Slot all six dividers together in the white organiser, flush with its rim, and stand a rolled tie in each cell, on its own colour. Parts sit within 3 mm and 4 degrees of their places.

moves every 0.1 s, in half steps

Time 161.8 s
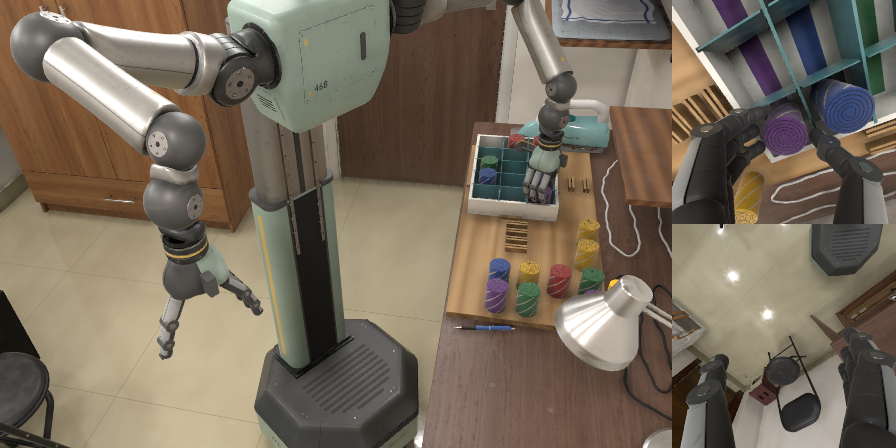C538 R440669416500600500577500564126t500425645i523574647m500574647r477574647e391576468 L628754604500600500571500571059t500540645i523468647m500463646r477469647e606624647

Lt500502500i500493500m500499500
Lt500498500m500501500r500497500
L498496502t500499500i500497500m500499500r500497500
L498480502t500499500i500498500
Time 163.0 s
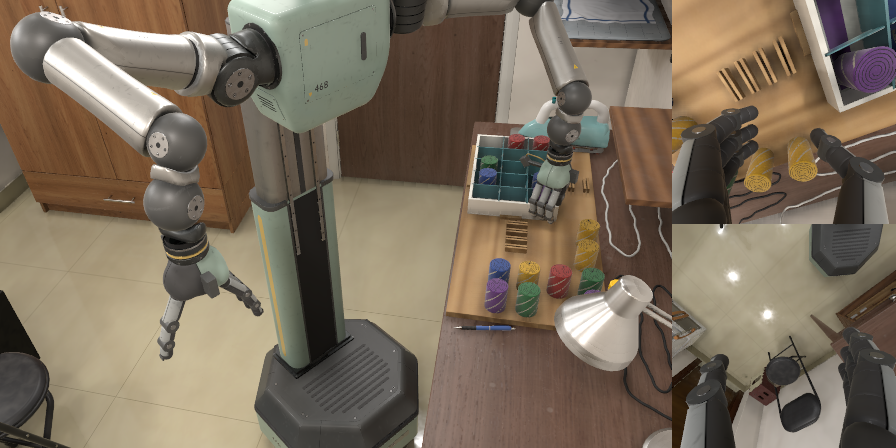C538 R440669415500600500577500564126t500425645i523574647m500574647r477574647e391576468 L624746571500600500571500571060t500540645i523463647m500462646r477462647e613626630

L485500399
L485500399e517510404
L485500397
L485500395
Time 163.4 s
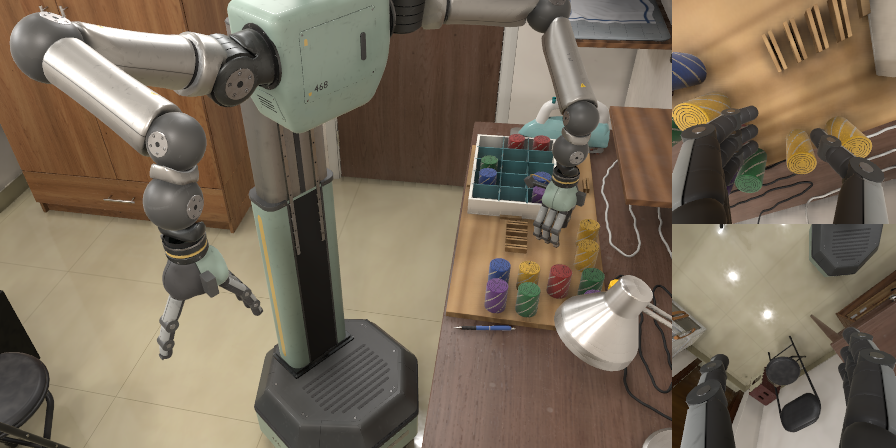C538 R440669416500600500577500564126t500425645i523574647m500574647r477574647e391577468 L621746548500600500571500571060t500540645i523463647m500462646r477462647e616629610

L486502401
L486502401
L487502407
L490500425
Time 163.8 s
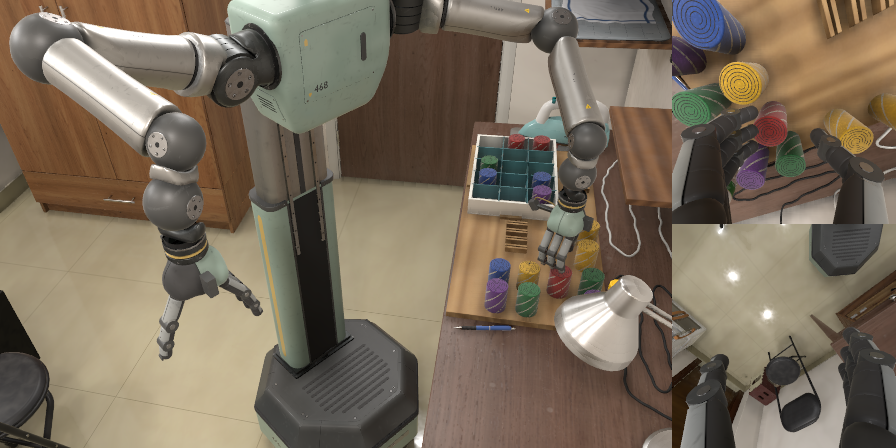C538 R440669415500600500577500564126t500425645i523574647m500574647r477574647e391577468 L618747527500600500571500571060t500540645i523463647m500462646r477462647e615632590

L492498453
L496498478498500500500
hold
L501500504
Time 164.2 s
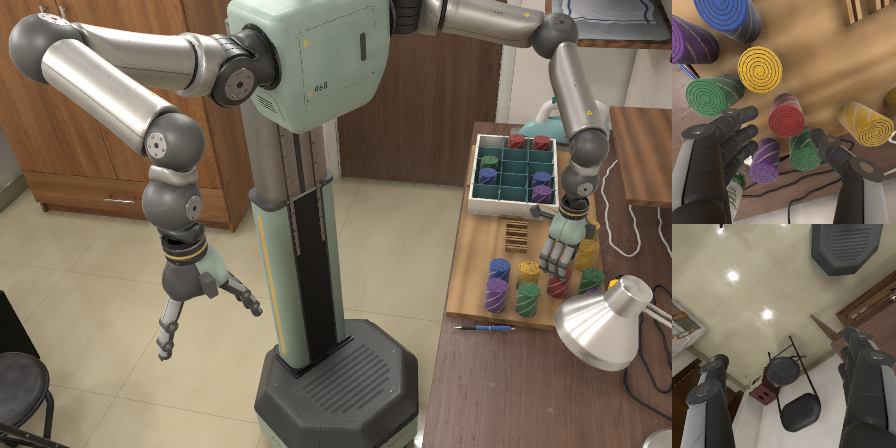C538 R440669415500600500577500564126t500425645i523574647m500574647r477574647e391577468 L617747522500600500570500571060t500540645i523462647m500462646r477462647e613633584

hold
hold
hold
L501514504
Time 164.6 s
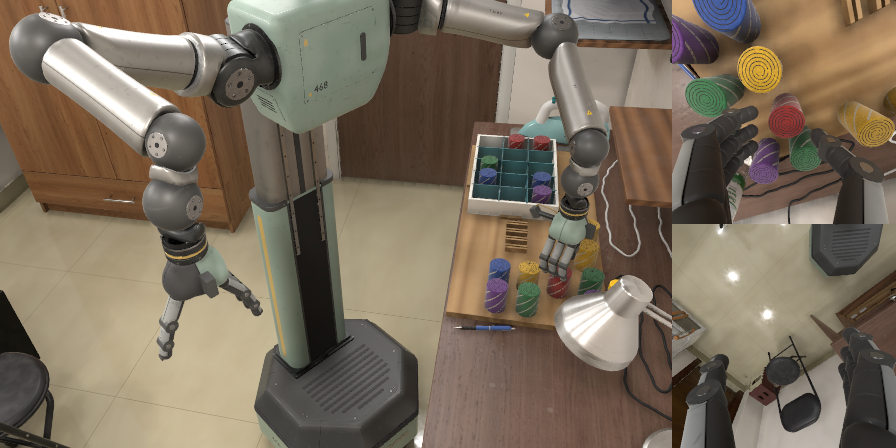C538 R440669415500600500577500564126t500425645i523574647m500574647r477574647e391577468 L617748522500600500571500571060t500540645i523462647m500462646r477462647e613633584

L501528506
L499534506e493512483
L501528504e493510483
L500518502e494512491
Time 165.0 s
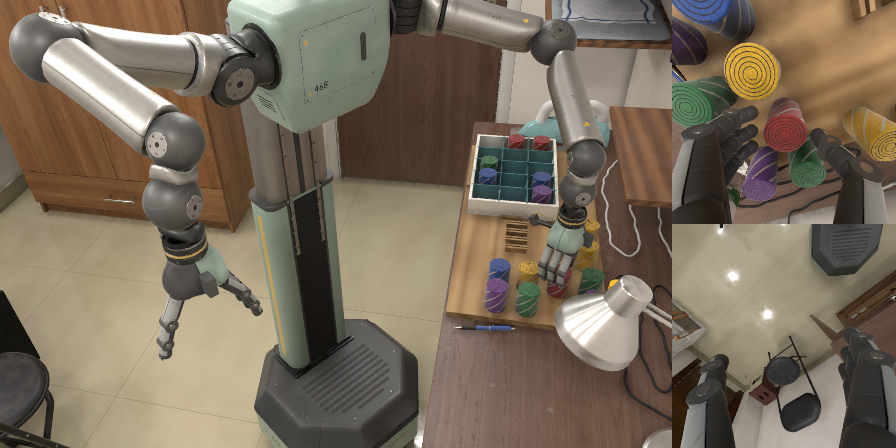C538 R440669415500600500577500564126t500425645i523574647m500574647r477574647e391577468 L617754523500600500571500571060t500540645i523462647m500462646r477462647e612636582

L501508504
L499502504
hold
hold
Lt500498500i500502500m500502500r500502500
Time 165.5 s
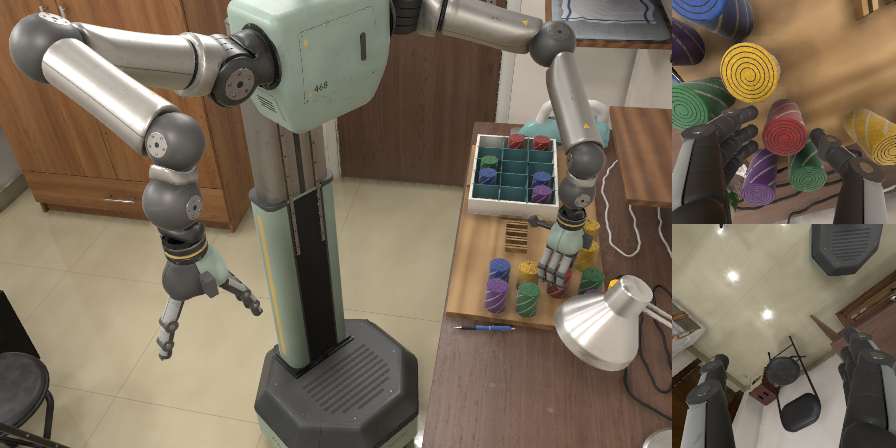C538 R440669415500600500577500564126t500425645i523574647m500574647r477574647e391577468 L617755523500600500571500571060t500540645i523463647m500462646r477462647e612637582

Lt500495500i500505500m500505500r500505500
hold
Lt500495500i500505500m500505500r500505500
Lt500495500i500505500m500505500r500505500
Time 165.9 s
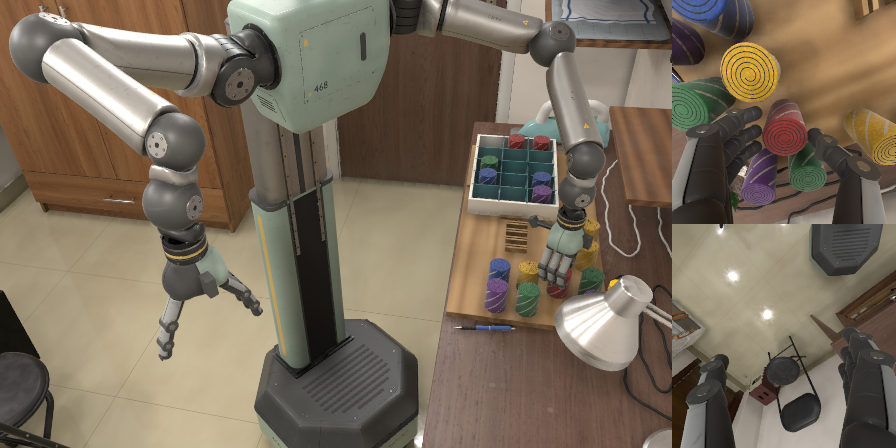C538 R440669415500600500577500564126t500425645i523574647m500574647r477574647e391577468 L617755523500600500571500571051t500535645i523467647m500467646r477467647e612637582

Lt500495500i500505500m500505500r500505500
Lt500495500i500505500m500505500r500505500
Lt500501500i500505500m500499500r500505500
Lt500501500i500505500r500505500
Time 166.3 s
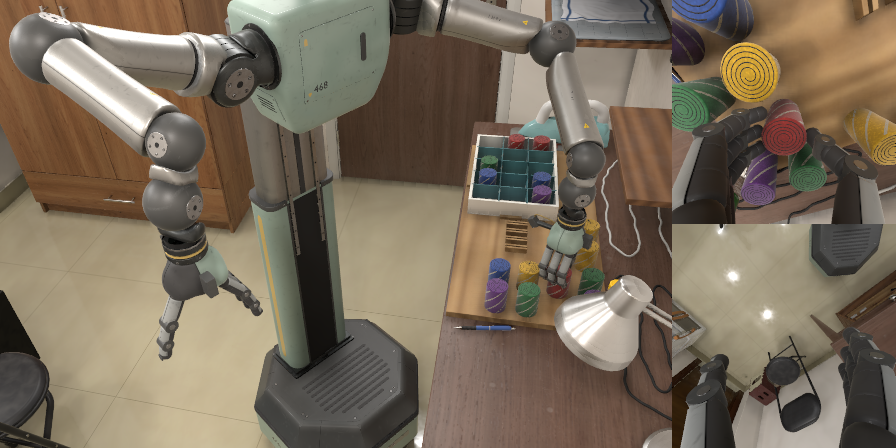C538 R440669415500600500577500564126t500425645i523574647m500574647r477574647e391577468 L617755523500600500571500571048t500534645i523473647m500468647r477473647e612637582

Li500505500r500505500
Li500505500r500505500
Li500505500r500505500
Li500505500r500505500
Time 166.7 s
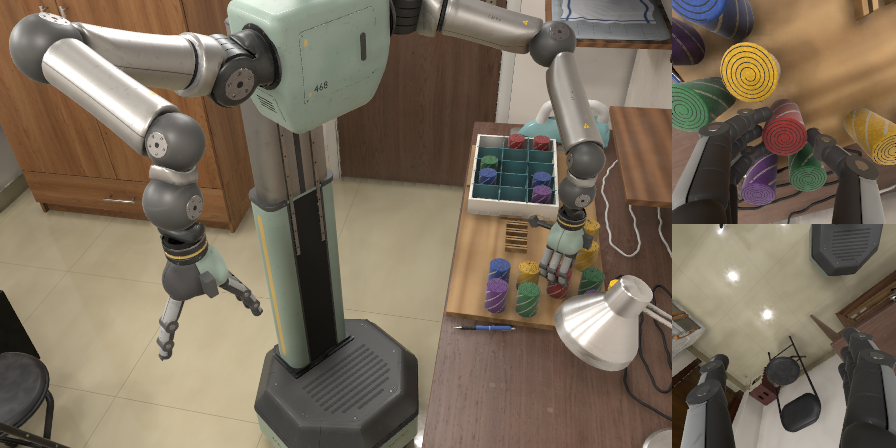C538 R440669415500600500577500564126t500425645i523574647m500574647r477574647e391577468 L617755523500600500571500571049t500534645i523478647m500468647r477478647e612637582

Li500505500r500505500
Lt500499500i500501500r500501500
Lt500492499i500502499m500503500r500502499
Lt500485497i500505498m500507499r500505498
Lt500481495i500508497m500509498r500508497
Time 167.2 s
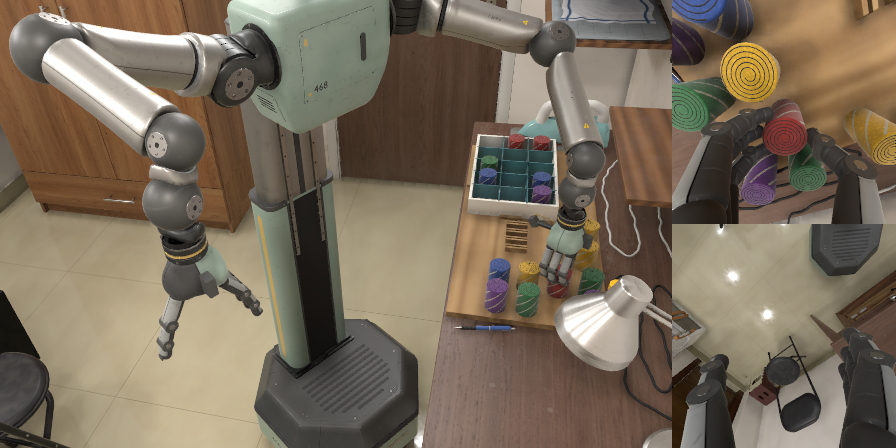C538 R440669415500600500577500564126t500425645i523574647m500574647r477574647e391577468 L617755523500600500571500571045t500532645i523480647m500470646r477480647e612637582

L500496502t500484495
L500478502t500483495i500510497m500509498r500510497
L498454502t500484496
L499426508
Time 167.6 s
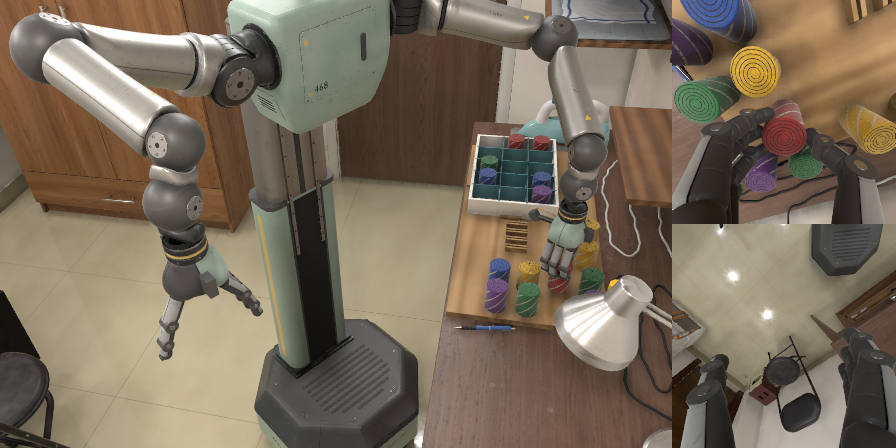C538 R440669415500600500577500564126t500425645i523574647m500574647r477574647e391577468 L617748523500600500571500571044t500532644i523480646m500470646r477480647e613635584

L499408520
L497420553
L496442586
L495470606e508476596
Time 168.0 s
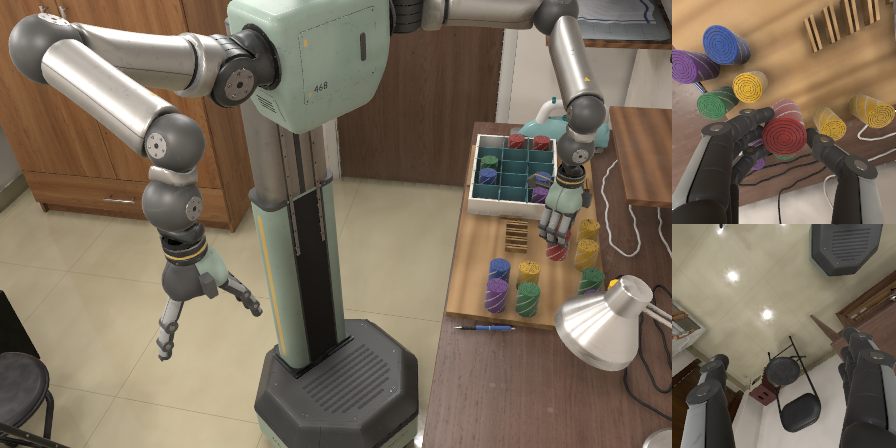C538 R440669415500600500577500564126t500425645i523574647m500574647r477574647e391577468 L617733536501600499571500571044t500532644i523480646m500470646r477480647e617626599

L496488610e501480593
L494496610
L493498608
L494500610
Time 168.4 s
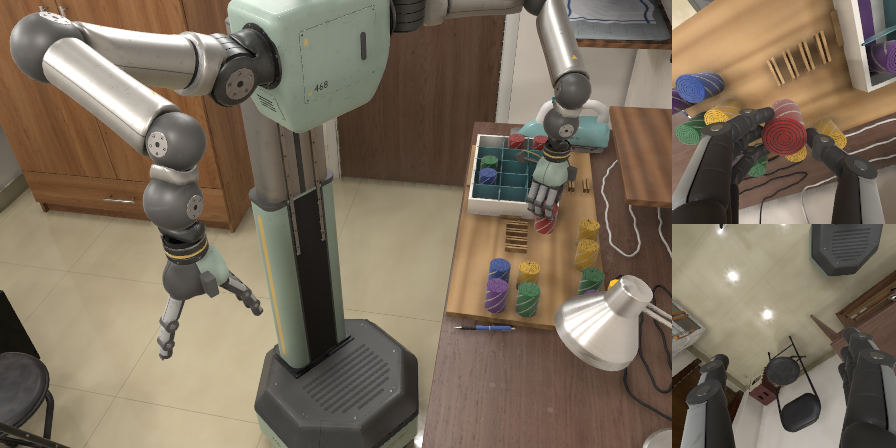C538 R440669415500600500577500564126t500425645i523574647m500574647r477574647e391576468 L616732560500600499571500571044t500532644i523480646m500470646r477480647e615622621

L494500610
L492500613
L492500615
L494498610
